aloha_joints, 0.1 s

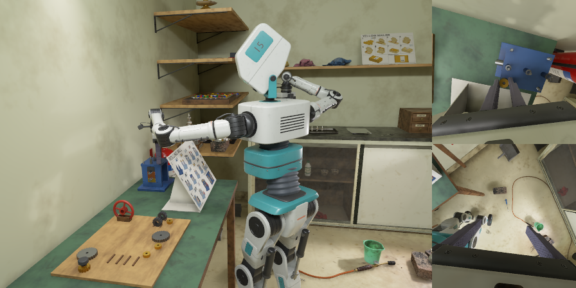R joints 168 83 -135 118 -66 115 -143, 300 -400 339, 0 0 -100, 0 -100 0, 128. L joints 77 45 -64 71 -105 102 85, 558 351 168, 0 0 -100, 89 -46 0, 25. Torso joints 389. Base. Camera -910 1092 659, 77 -60 -24, -62 -78 -2
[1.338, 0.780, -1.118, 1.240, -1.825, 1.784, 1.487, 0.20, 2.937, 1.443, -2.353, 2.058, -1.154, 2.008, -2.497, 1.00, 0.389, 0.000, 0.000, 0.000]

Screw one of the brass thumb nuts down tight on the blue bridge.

[1.353, 0.785, -1.146, 1.240, -1.807, 1.772, 1.010, 0.00, 2.937, 1.443, -2.353, 2.058, -1.153, 2.008, -2.497, 1.00, 0.389, 0.000, 0.000, 0.000]
